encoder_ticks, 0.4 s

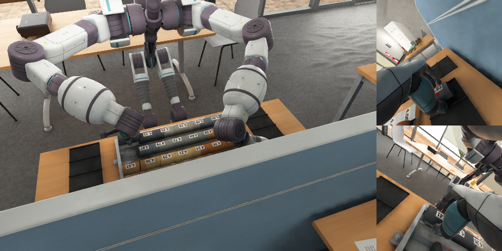R joints 134 46 -114 98 127 -102 -132, 607 -254 55, -10 0 -99, -99 0 10, 41, tips 22 28 153, 30 89 154, 6 90 155. L joints 131 20 -117 68 76 -100 133, 903 217 38, 0 9 -100, -5 -99 -9, 54, tips 21 -21 153, 30 -95 155, 6 -95 154. Torso joints 340. Base. Camera 1406 -232 873, -67 21 -71, 31 95 -1
3570,2569,754,3159,3494,886,546,41,22,28,153,30,89,154,6,90,155,3541,2276,714,2823,2910,913,3566,54,21,-21,153,30,-95,155,6,-95,154,340,0,0,2048

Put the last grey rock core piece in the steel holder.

3552,2568,750,3153,3483,900,541,26,24,57,145,30,70,149,7,78,151,3534,2275,713,2821,2907,918,3568,54,21,-21,153,29,-95,154,6,-95,154,343,0,0,2048
